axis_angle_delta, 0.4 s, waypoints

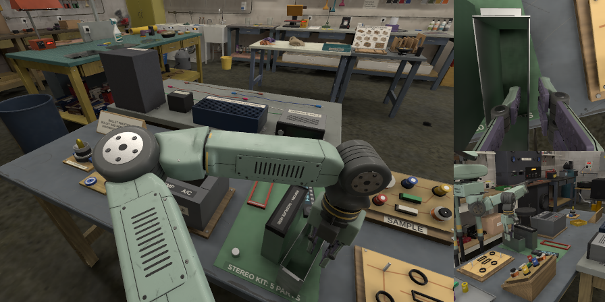R 557 -86 82, 0 0 -100, -37 -93 0, 22. Base. Camera 239 28 545, 78 26 -58, 32 -95 0

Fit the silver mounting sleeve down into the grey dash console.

position: 0.0 0.0 0.0; gripper: 0.0
base: 0.0 0.0 0.0
